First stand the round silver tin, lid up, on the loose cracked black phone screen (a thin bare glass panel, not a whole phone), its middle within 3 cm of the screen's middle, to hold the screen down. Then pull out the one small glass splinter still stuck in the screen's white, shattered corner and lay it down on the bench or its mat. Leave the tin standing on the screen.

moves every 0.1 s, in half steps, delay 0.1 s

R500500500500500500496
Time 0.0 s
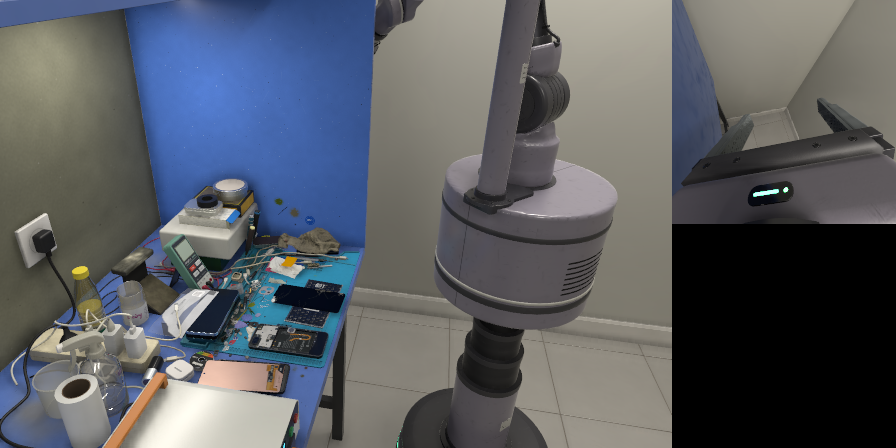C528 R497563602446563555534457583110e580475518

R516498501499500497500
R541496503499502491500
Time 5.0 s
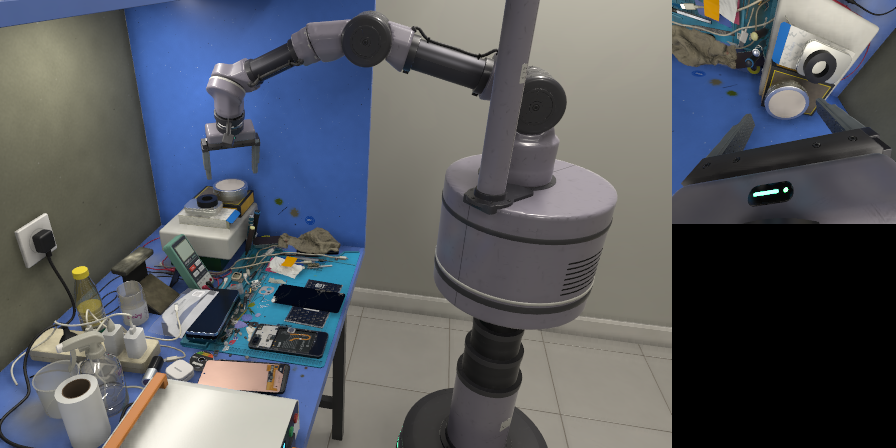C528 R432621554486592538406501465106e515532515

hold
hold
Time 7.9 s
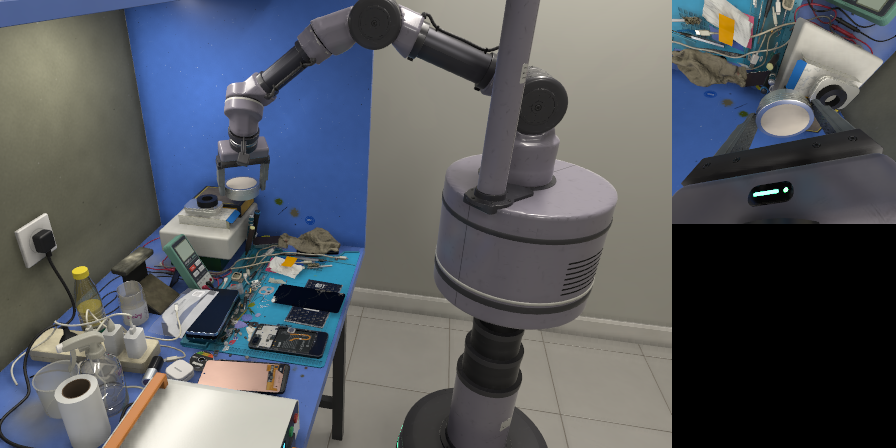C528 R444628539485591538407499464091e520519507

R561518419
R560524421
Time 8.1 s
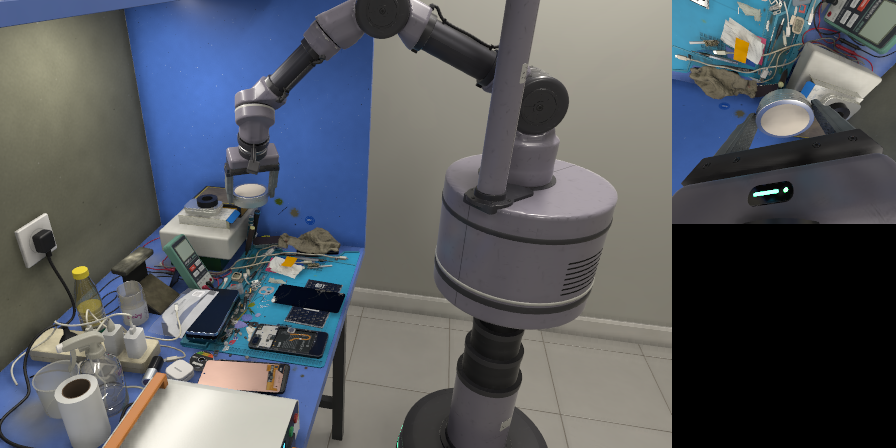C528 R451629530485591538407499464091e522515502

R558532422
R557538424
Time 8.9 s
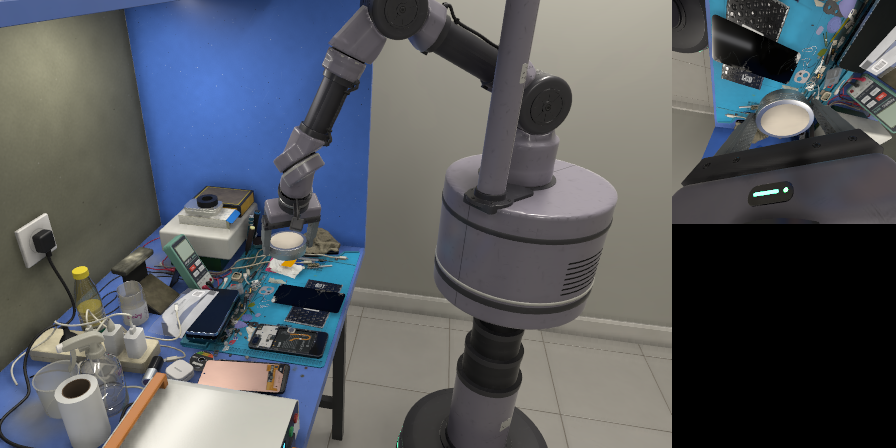C528 R475647497485591538407500464091e524516481

R542556444
R534552456
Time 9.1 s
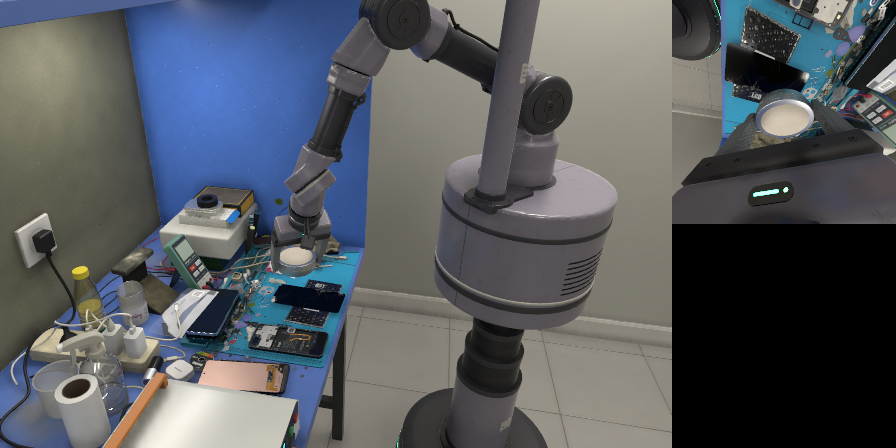C528 R480654491485591538407500464091e523520476

R523540470
R515528482
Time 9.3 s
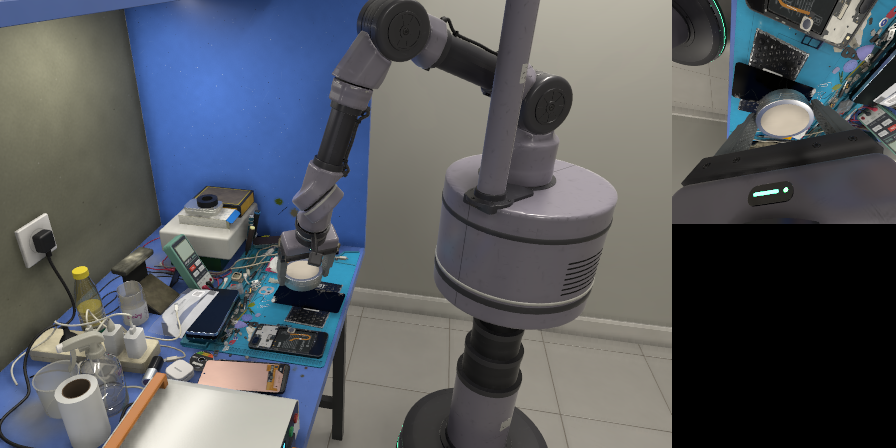C528 R483658487485591538407500464091e523523473

R507514492500500500500
hold
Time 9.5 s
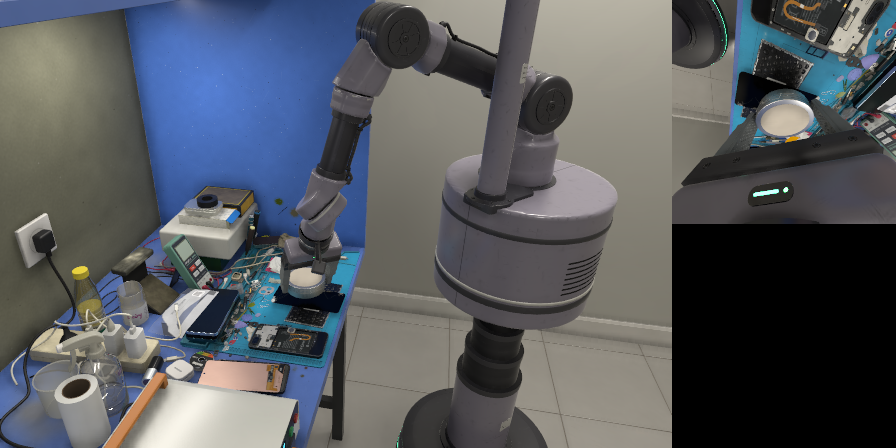C528 R484660486486591538407500464091e523525472

R500498500
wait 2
R499516502
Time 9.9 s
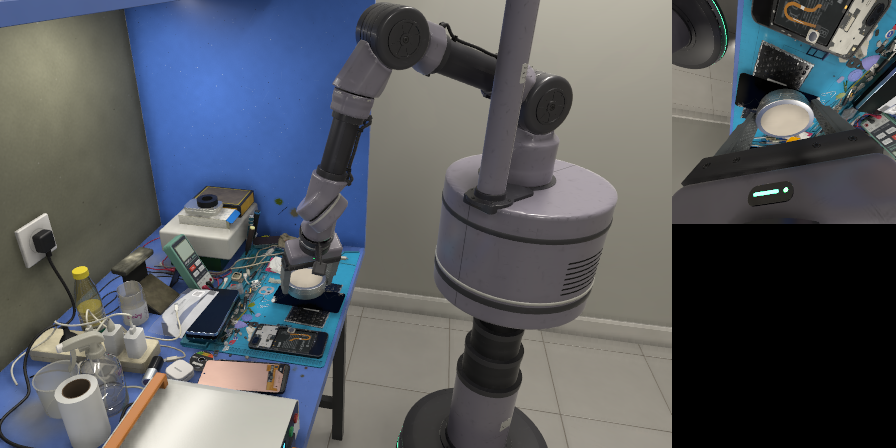C528 R484660486486591538407500464091e523525472

R501530503
R501532503
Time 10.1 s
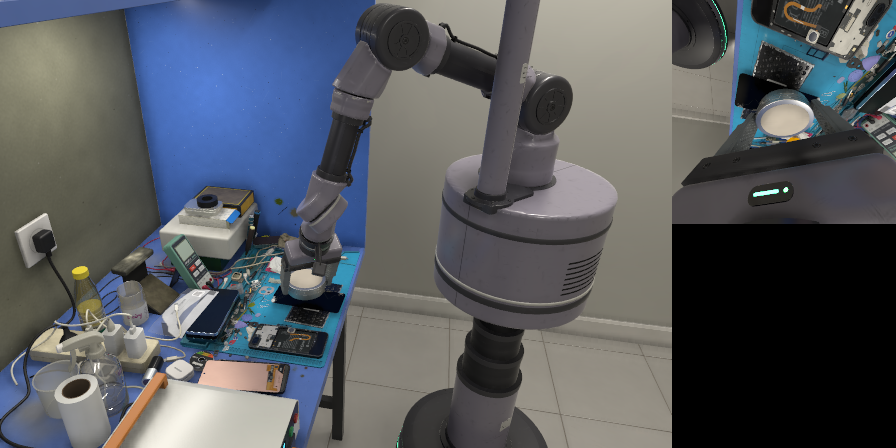C528 R484663487486591538407500464091e521528471

R501524503
R502518501
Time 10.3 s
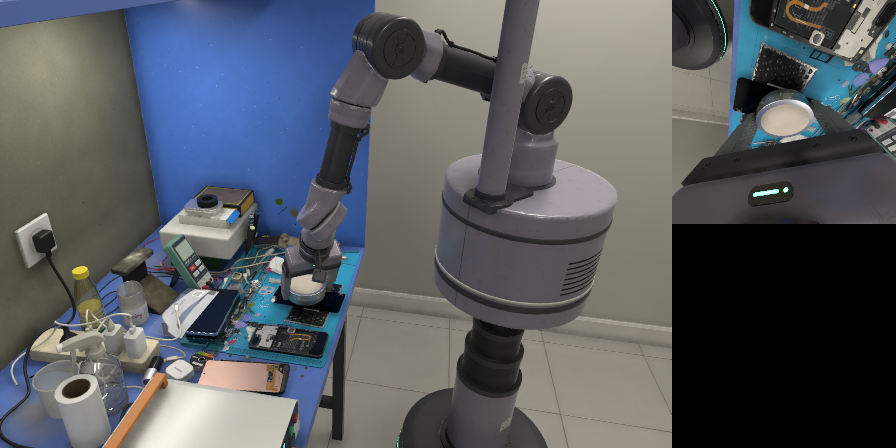C528 R484666487486591538407500464091e521530471

R500514500
R500510500
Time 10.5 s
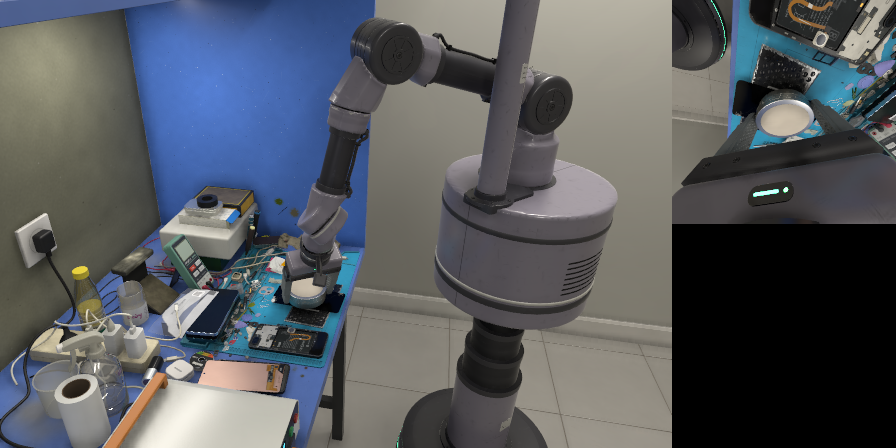C528 R484668487486591538407500464091e520532471

R500504500500500500516
hold
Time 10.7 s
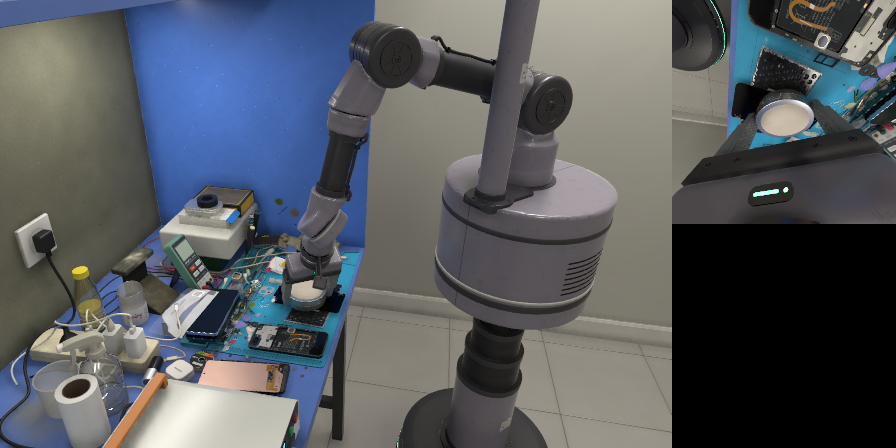C528 R484669487486591538407500464091e520532471

hold
hold
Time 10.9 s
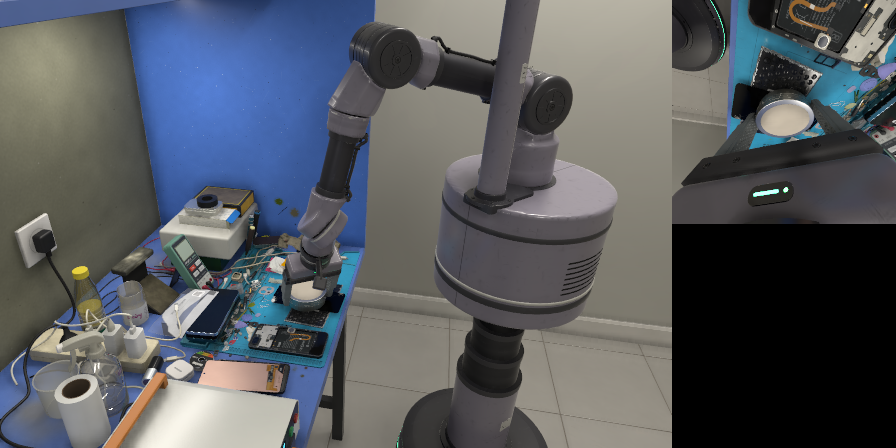C528 R484669487486591538407500464106e520532471

hold
hold
R500480500498502499500
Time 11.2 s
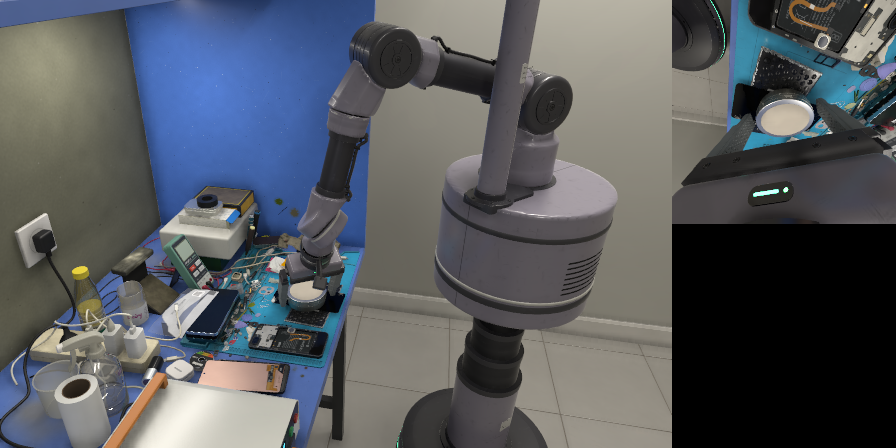C528 R484669487486591538407500464107e520532471

R500460500497504501500
R496452501494508500500
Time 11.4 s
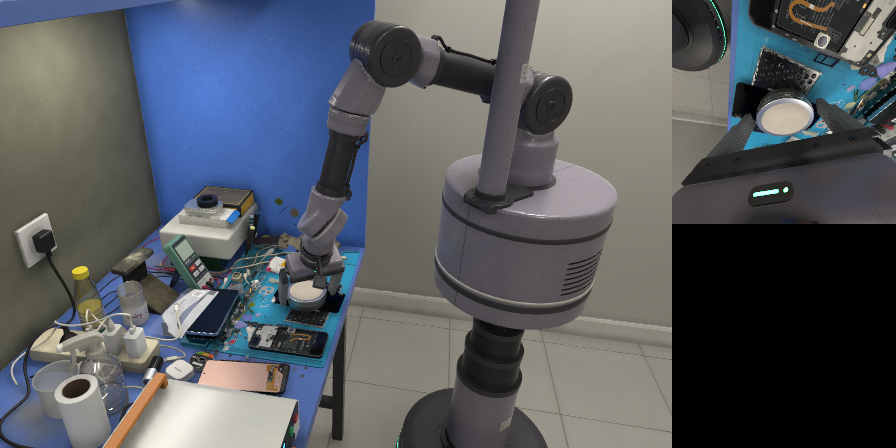C528 R484666487486592537406500465107e521528472

R489452502490514499500
R480468504486522497500
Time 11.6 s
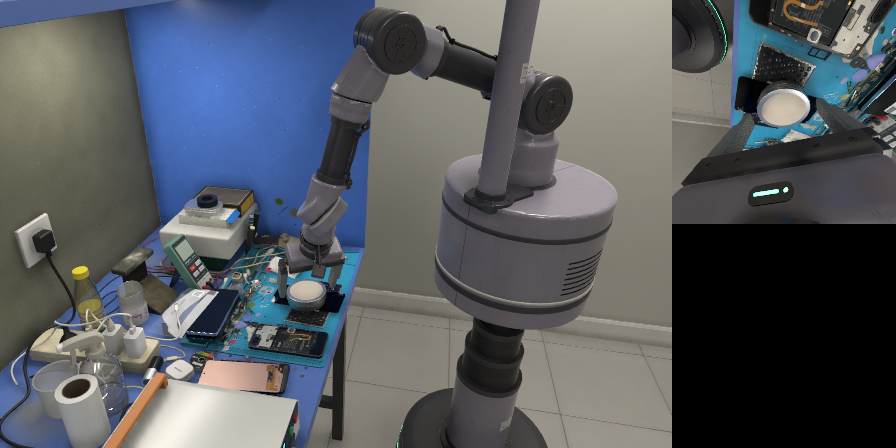C528 R483660487487593535405499469107e522523474

R475488506482526498460
R468500506482526498460
